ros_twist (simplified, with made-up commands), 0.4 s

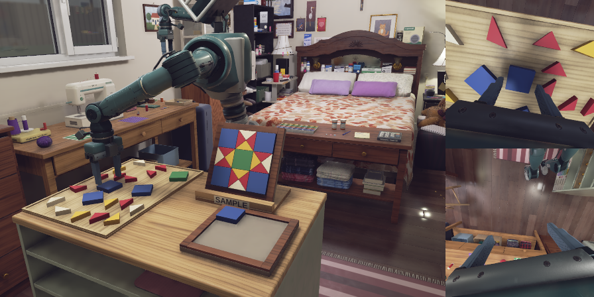R 343 -330 380, 0 0 -100, 0 100 0, 110. L 329 499 48, 0 0 -100, -43 -90 0, 66. Base. Camera -173 1464 461, 13 -94 -31, -99 -13 -3

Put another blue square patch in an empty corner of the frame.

right_twist: {linear: {x: 0.000, y: 0.000, z: 0.000}, angular: {x: 0.00, y: 0.00, z: 0.00}}
right_gripper: {position: 0.110}
left_twist: {linear: {x: 0.004, y: 0.000, z: -0.018}, angular: {x: 0.00, y: 0.00, z: 0.00}}
left_gripper: {position: 0.066}
cmd_vel: {linear: {x: 0.000, y: 0.000}, angular: {z: 0.000}}
